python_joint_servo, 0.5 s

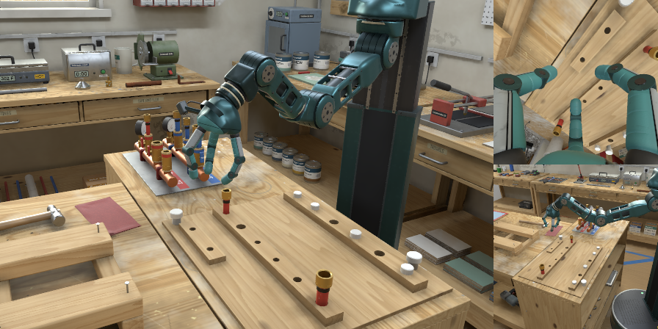R joints 11 64 63 -10 -75 -169, 734 -148 201, 21 -8 -98, -89 39 -22, 59, tips 0 -37 152, 33 19 152, -33 19 153. Torso joints 625. Base. Camera 1510 380 594, -81 -46 -37, -50 87 3
arm.servo_j([0.187, 1.115, 1.102, -0.175, -1.311, -2.953])
arm.gripper.move(0.059)
arm.move_thumb(0.000, -0.037, 0.152)
arm.move_index(0.033, 0.019, 0.152)
arm.move_middle(-0.033, 0.019, 0.153)
torso.move(0.625)
base.move(0.000, 0.000, 0.000)

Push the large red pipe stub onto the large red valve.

arm.servo_j([0.017, 1.128, 0.958, -0.148, -1.135, -2.959])
arm.move_thumb(0.000, -0.038, 0.152)
arm.move_middle(-0.033, 0.020, 0.153)
